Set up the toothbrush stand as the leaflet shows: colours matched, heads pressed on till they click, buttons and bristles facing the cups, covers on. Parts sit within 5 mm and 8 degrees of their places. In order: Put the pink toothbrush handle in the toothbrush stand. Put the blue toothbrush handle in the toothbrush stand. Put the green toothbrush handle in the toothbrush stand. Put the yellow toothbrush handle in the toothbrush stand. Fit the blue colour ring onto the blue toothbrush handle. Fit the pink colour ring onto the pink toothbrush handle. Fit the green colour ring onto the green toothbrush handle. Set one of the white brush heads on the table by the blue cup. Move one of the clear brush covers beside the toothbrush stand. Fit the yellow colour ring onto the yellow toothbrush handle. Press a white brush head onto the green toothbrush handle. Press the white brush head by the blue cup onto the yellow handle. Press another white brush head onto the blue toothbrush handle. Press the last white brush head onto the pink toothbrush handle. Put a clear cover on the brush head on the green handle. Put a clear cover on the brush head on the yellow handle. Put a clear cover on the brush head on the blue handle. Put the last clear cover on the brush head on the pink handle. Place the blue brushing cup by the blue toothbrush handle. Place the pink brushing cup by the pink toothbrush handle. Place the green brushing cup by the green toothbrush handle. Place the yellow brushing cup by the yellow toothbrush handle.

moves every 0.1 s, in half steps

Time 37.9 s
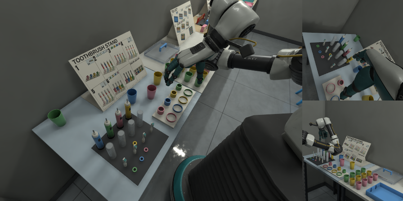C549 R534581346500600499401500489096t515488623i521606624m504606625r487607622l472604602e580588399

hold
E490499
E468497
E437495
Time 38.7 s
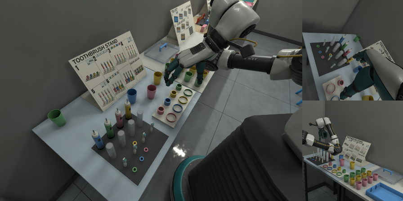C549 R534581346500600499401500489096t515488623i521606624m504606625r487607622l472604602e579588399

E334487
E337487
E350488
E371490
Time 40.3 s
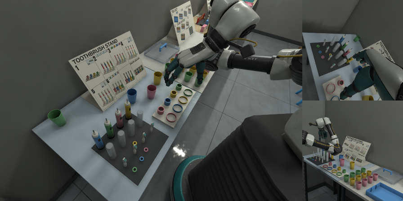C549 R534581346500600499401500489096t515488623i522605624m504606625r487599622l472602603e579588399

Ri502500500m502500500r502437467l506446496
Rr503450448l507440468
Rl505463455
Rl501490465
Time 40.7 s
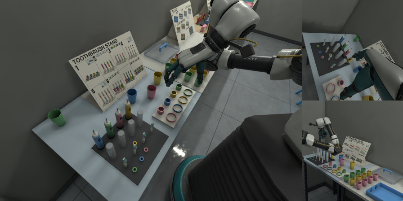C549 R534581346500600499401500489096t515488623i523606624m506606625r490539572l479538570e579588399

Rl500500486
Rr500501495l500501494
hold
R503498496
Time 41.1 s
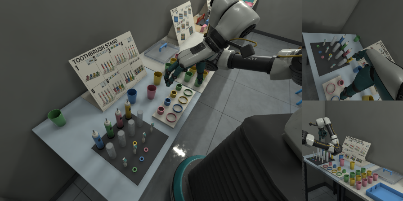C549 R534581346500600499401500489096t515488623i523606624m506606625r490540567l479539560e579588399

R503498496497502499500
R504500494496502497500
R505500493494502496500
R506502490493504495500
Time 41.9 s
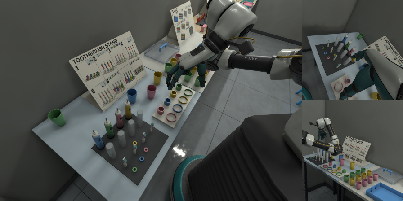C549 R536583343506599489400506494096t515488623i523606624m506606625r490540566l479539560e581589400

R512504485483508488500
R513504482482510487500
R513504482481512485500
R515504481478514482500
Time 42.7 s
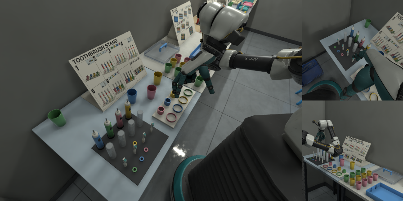C549 R542585336524588459404529506096t515488623i523606624m506606625r490540566l479539560e584590402

R521498478473520473500
R521496478472522471500
R521496480470524468500
R520494481470526463500
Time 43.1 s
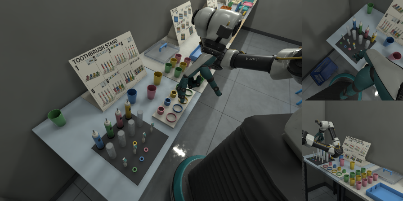C549 R546584332532573440413548513096t515488623i523606624m506606625r490540566l479539560e588590403

R520490481471528461500
R520488481470528459500
R518486482471530456500
R515484486471532452500
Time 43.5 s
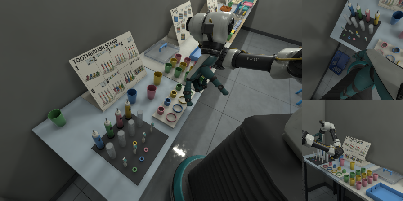C549 R550582329536554424430569516096t515488623i523606624m506606625r490540566l479539560e591591405

R513480487471534447500
R512480489472534445500
R509478491473534442500
R508476494474536439500
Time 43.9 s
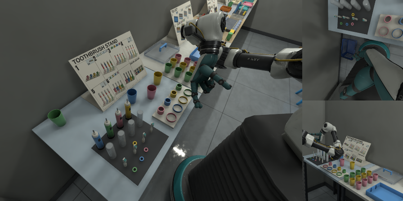C549 R552577327530523407467593512096t515488623i523606624m506606625r490540566l479539560e594591407

R503474496474536435500
R502472499474536430500
R498470501474534426500
R496468504475534423500
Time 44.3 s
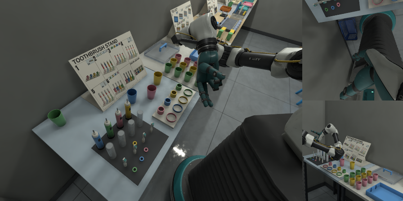C549 R551572327514500401507600500096t515488623i523606624m506606625r490540566l479539560e598590409

R494466505474532417500
R492462511471530412500
R491458513468524406500
R491452518465518408500
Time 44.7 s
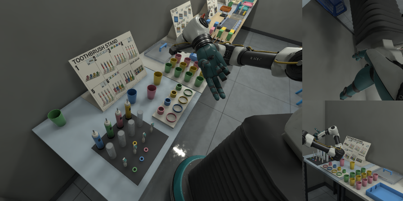C549 R549565329488481403557579477096t515488623i523606624m506606625r490540566l479539560e603589411

R491448518461510414500
R491444522459504422500
R490442525454498431500
R490438530450494440500
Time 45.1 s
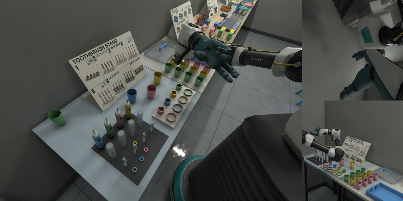C549 R547555334470468410586532460096t515488623i523606624m506606625r490540566l479539560e607590412

R488438535445492449500
R487438540442492455500
R483442547440492461500
R480450553438494466500
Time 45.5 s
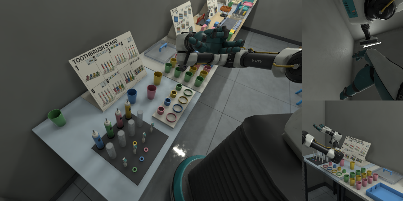C549 R543541344460446425591484463096t515488623i523606624m506606625r490540566l479539560e610593411

R472458561436496467500
R463468565438500466500
R454480568439502463500
R441494570440508461500
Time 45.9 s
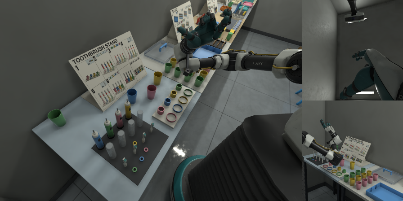C549 R535536358446432450584451477096t515488623i523606624m506606625r490540566l479539560e613596410

R424510572442514455500
R402528567450524449500
R384544554466532446500
R377550535485538447500
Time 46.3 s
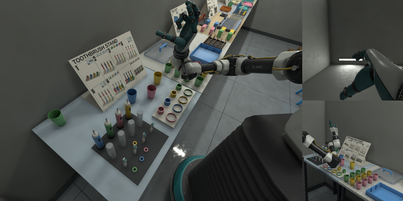C549 R516542371420444478560421484096t515488623i523606624m506606625r490540566l479539560e615602406

R381548517504540451500
R390542504519540457500
R399538499529536461500
R406536500536534464500
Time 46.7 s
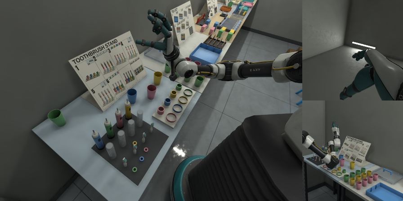C549 R495552373405469495530412464096t515488623i523606624m506606625r490540566l479539560e610607401

R411534502538532465500
R417536504541530466500
R421536504541528466500e460502482
R429536506541524466500e461500484
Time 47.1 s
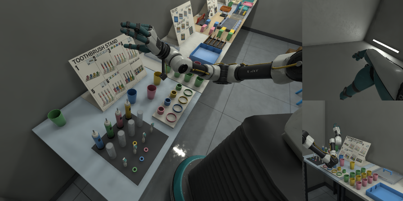C549 R479560375401491508503420440096t515488623i523606624m506606625r490540566l479539560e602609396

R437536505542520468500
R443538506544518467500
R449538505544514467500
R455536505542512468500
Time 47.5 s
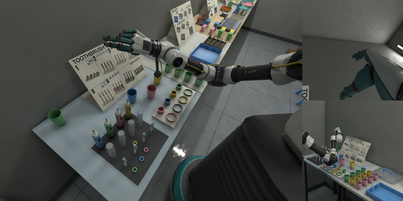C549 R468569377402509518480441422096t515488623i523606624m506606625r490540566l479539560e594609392

R463536503539508467500
R470536502537504468500
R475534499537502466500
R479534499533500468500
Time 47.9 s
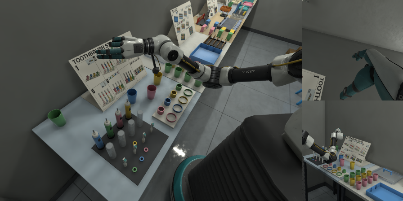C549 R462577378406524525468467411096t515488623i523606624m506606625r490540566l479539560e586608388

R483534497528498466500
R487536496521498462500
R490536494513500460500
R491536491503506458500
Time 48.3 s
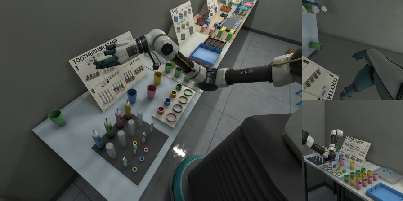C549 R459585378412539528464485408096t515488623i523606624m506606625r490540566l479539560e578607382

R491538487492514453500
R490540480477524449500
R491534473469532451500
R494528470465538457500
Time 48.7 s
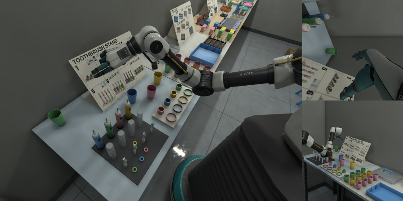C549 R458595374436571531445488417096t515488623i523606624m506606625r490540566l479539560e567604371

R497518468467538465500
R499514467470538471500
R498510465471538474500
R498506465473538478500
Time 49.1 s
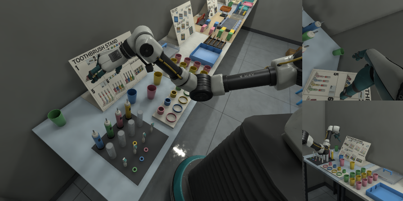C549 R458599368459587528424485436096t515488623i523606624m506606625r490540566l479539560e561601360

R500504464474536479500
R500500464475536481500
R500498464478534484500
R500496464481532485500
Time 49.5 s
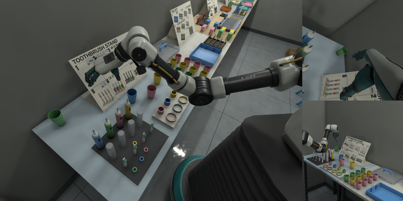C549 R458600363474594522412486455096t515488623i523606624m506606625r490540566l479539560e557598352

R502496463482530487500
R502494463482530487500
R503494465483530488500
R502490468486528489500
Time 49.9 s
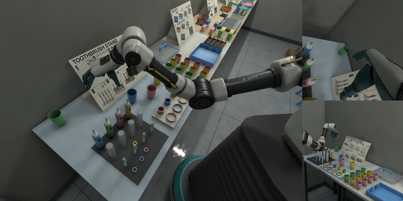C549 R458600356486598514404490475096t515488623i523606624m506606625r490540566l479539560e554595345

R503492470487528491500
R503490470489526492500
R504490471490524494500
R502488472491522496500
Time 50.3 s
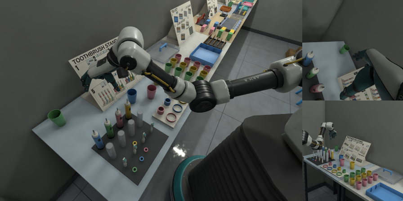C549 R459599350494600508400494493096t515488623i523606624m506606625r490540566l479539560e552593340

R504490476493520495500
R504490476493518495500
R504490480494516496500
R502490481494514496500
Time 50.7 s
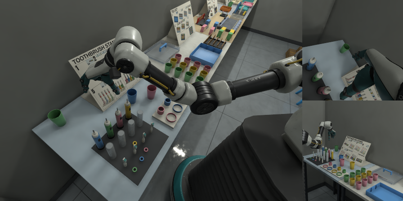C549 R459598346498600503400498506096t515488623i523606624m506606625r490540566l479539560e552591336

R503492483496512497500
R504490485496510497500
R504492487497510499500
R504492489497508499500
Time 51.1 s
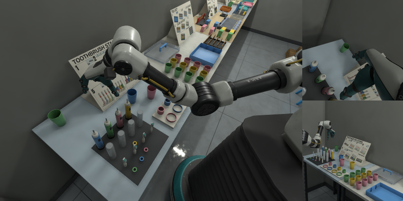C549 R459597343499600501401499514096t515488623i523606624m506606625r490540566l479539560e551589334

R503494492499506498500
hold
hold
R504496498
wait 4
R503494496
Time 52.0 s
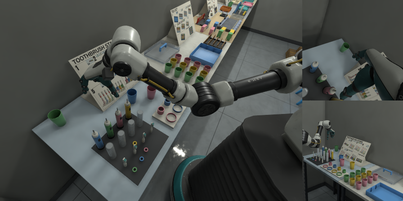C549 R459596343500600500401500515096t515488623i523606624m506606625r490540566l479539560e551589333

R504492496
hold
hold
hold
R519512502500498500500t500503501i500496501m500496500
